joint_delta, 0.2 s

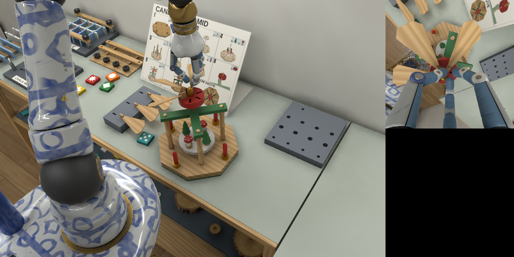R joints -49 30 -53 101 23 63 48, 498 57 274, -2 -5 -100, 50 -86 4, 12, tips 0 -14 146, 12 7 147, -11 7 146. Torso joints 567. Base. Camera -89 -444 879, 52 46 -72, 60 -80 -8

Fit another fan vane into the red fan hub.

R496495497490494514508514t500491500i508505500m492504500 B500500500
